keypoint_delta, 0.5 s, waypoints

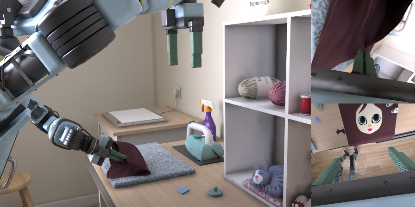R 62 39 761, 0 100 0, 35 0 -94, 110. L -150 441 1278, 82 50 29, 48 -86 15, 2. Camera 523, -1 17 98, 100 4 0

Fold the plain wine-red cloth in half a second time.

R501500500499501500499501500 L489509496498503499502496501
